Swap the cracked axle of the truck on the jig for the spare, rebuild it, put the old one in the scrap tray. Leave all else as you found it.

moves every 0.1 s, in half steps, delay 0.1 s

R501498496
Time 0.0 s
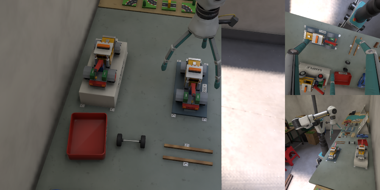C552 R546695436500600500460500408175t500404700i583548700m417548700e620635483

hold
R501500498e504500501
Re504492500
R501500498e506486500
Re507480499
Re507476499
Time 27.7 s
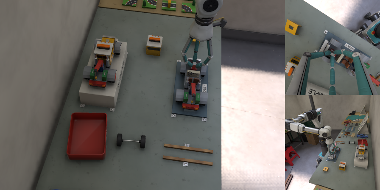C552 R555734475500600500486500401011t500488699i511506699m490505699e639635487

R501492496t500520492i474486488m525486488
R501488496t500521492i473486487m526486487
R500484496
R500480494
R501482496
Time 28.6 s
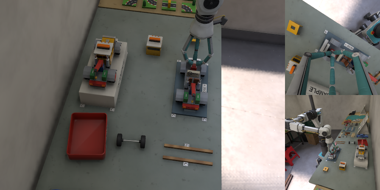C552 R555731475500600500486500401008t500491698i510505699m491505699e640634487

hold
hold
hold
R501484496t500515494i477488489m524489489
R504470501t500513495i480489491m521491491
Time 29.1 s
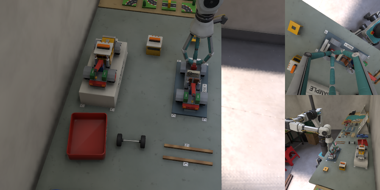C552 R555731475500600500486500401008t500491698i510505699m491505699e640634487

R512452524t500512496i482490492m519492492
R524444553498498499500t500510497i483491493m518492493
R536452588i483492493m517493493
R547472614496498500500t500509497i484493494m516493494
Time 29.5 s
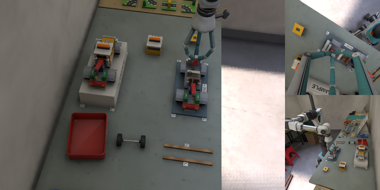C552 R556725478500600500486500401008t500491698i510505699m491505699e643633488

R551506624496498500500
R551536620i485493494m515494494
R540570598498498499500t500508497e514522502
R530592570498498499500e493524501
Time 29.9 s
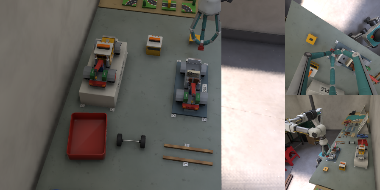C552 R563724495500600497487497401009t500491699i510506699m491505699e651635488

R518598542
R510586519500498500500
R504566506
R503542499t500506498i488495496m511495496
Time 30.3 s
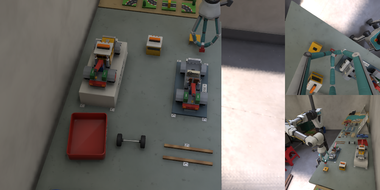C552 R567739505501600496488496401009t500490698i510505699m491505699e649638488

R501524498t500502500i496498499m504498499
Rt500499500i501500500m499500500
Rt500499500i501500500m499501500
Rt500498500i501501500m499501500
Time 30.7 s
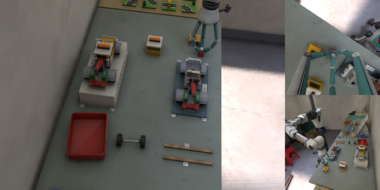C552 R567744505501600496488496401011t500489699i512506700m490506700e648640488

Rt500498500i502501500m498501500
Rt500496500i503502500m497502500
Rm497502500
Rt500497500
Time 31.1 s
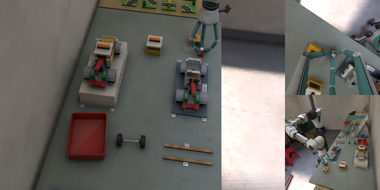C552 R567745505501600496488496401017t500486699i514507700m487507700e648640488

Rm499501500
Rt500498501i500501500
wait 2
R503484497
R501468496t500498500i502501500m498501500
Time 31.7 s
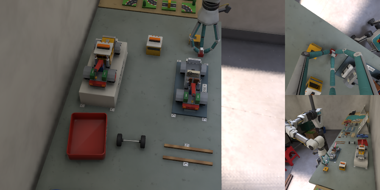C552 R567745505501600496488496401023t500482700i515509700m485509700e648640488

R500436494t500497500m497501500
R498408488502502501500i502501500m498501500
R489390470
R478390443504502501500
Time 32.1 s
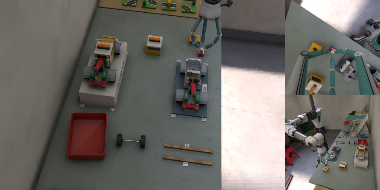C552 R567735504500600497488497401028t500479700i517510700m483510700e650638488

R465418415504502500500
R455452391e468478500
R451496385503502499500e451486498
R455530391503502499500
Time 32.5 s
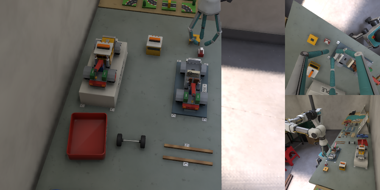C552 R561724492500600499487499401028t500479700i518510700m483510700e650634488

R469556421
R483566452
R494560478
R499546491
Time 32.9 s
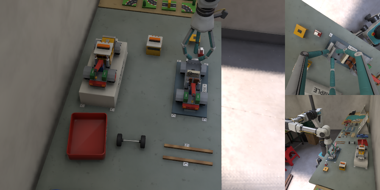C552 R556732481501600500486500401028t500479700i518510700m483510700e642634488

R500526496
R501512496
hold
R501500498502500501500
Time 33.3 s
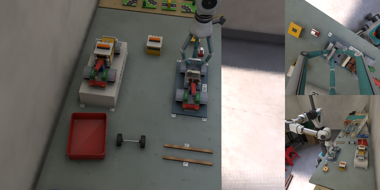C552 R556737480500600500486500401028t500479700i518510700m483510700e640636488

R501498498
hold
hold
Rt500504500i497498500m503498500
Rt500506500i495497500m505497500
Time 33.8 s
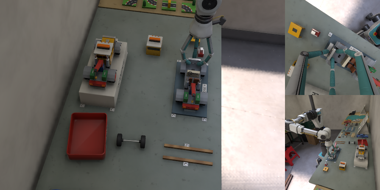C552 R556737480500600500486500401028t500479700i518510700m483510700e640636488

Rt500506500
Rt500506500i495497500m505497500
Rt500506500i495497500m505497500
Rt500501500i495497500m505497500
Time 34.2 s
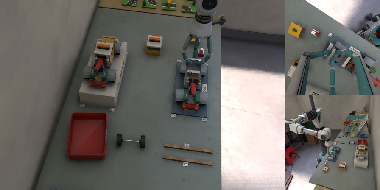C552 R556737480500600500486500401016t500486700i512507700m488507700e640636488

Rt500500499i495497499m500500499
Ri494496499
hold
Ri495496499
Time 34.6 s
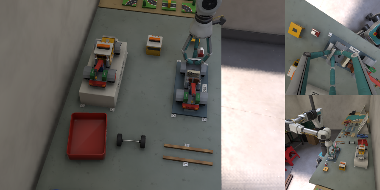C552 R556737480500600500486500401012t500486700i507506700m489507699e640636488

Rt500504499i496496498m503498499
Rt500511496i487491494m512493495
Rt500518493i479486489m520488491
Rt500520492i478484488m520487491
Rm517487491
R501492496m517487492
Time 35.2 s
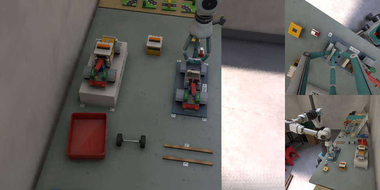C552 R556737480500600500486500401004t500488699i503505699m495505697e640636487

R501490496m516487492
R501486496i480483489
R501482496
R501482496
R501486496
R501488498i483483489m519488491
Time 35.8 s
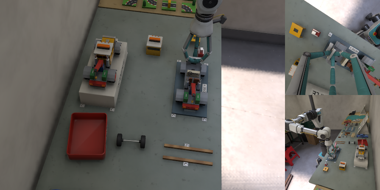C552 R556735480500600500486500401004t500488699i502504699m494504698e641635488

R501488498
R501490496
hold
hold
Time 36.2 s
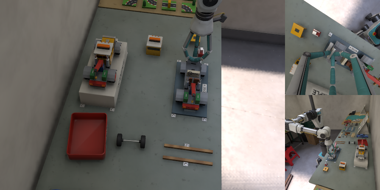C552 R556734480500600500486500401004t500488699i502504699m495504697e641635488

Ri483482489
R501496498
hold
R501494498t500518493i486482490m517489492
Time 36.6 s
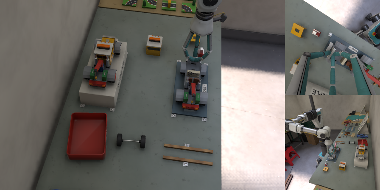C552 R556733480500600500486500401004t500488699i502504699m495504697e641635488

R501486498t500515495i489484493m513491494
R498476506t500513496i491485494m511492495
R483478532501498498500t500512496i493486495m509493496
R466484564502496494500t500512496i494487495m508494496
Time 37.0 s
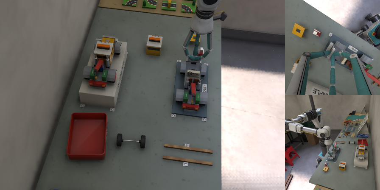C552 R556732481500600500486500401004t500487699i503503699m495504697e641635488

R449496594503492493500t500511496i494488495m507495497
R443508609506492491500i495489496
R446534601506490491500i495489496m506495497e411516481
R457556584506492491500t500511497
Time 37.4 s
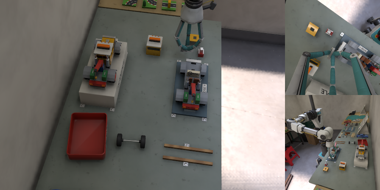C552 R549732495504600501490502401004t500486699i504503699m495504697e634635486

R472570553505492493500i496490497m505496498
R484568530
R496554511
R499538502t500508497i497492497m504497498
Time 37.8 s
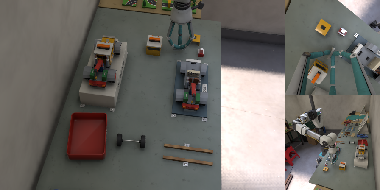C552 R544742504508600503494503400005t500486699i504503699m495504697e622639484

Rt500503499i499497499m501499499
Rt500499500i501500500m499500500
Rt500499500i501500500m498500500
Rt500498500i501501500m498501500
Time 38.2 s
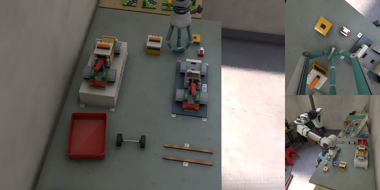C552 R544745504508600504494504400007t500484700i505504699m494505697e621641483

Rt500498500i502501500m498501500
Rt500495500i507503500m494503501
Rt500494500i511506500m491504501
Rt500497500m492504501
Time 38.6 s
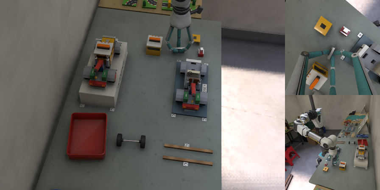C552 R544746504508600504494504400017t500480700i510506699m490507698e621641483

Rt500501500m495502501
hold
Ri501500500
hold
Rm499500500
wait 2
R501484498
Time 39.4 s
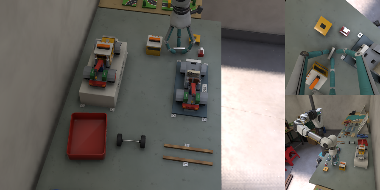C552 R544746504508600504494504400028t500480700i518510699m482510699e621641483

R501464496t500498500i501501500m499501500
R502430494
R504398489501502503500t500499500
R506376474
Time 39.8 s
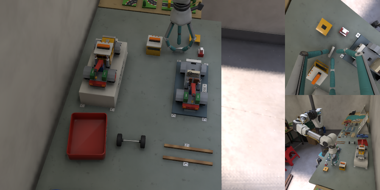C552 R544740504508600504494504400031t500478700i518511699m482511699e622640483

R508370454501504503500
R513396419501504503500
R517430388501504503500
R521464364501504503500e529476503
